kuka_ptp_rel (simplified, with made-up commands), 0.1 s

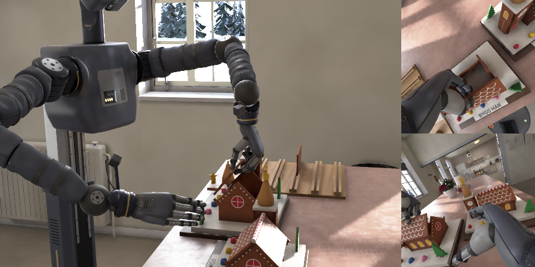R joints 56 70 -92 96 -143 -22 -86, 533 -235 1024, 13 89 -44, 98 -4 20, 96, tips 15 -12 123, 21 106 124, 4 106 125, -13 107 122, -28 104 102. L joints 102 12 -119 75 108 -69 72, 548 25 1059, -56 -15 -82, -79 -22 58, 1, tips 15 -38 124, 24 -53 125, 6 -54 125, -10 -42 56, -22 -42 51. Torso joints 823. Base. Camera 1211 -1238 1480, -51 83 -22, 85 52 -2

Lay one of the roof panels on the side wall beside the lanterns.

R: PTP_REL {A1 -0.04, A2 0.04, A3 0.05, A4 0.10, A5 0.05, A6 0.05, A7 -0.09}
L: PTP_REL {A1 -0.88, A2 -0.39, A3 0.27, A4 -1.76, A5 0.64, A6 -0.77, A7 -1.15}
L: GRIP(0.5)
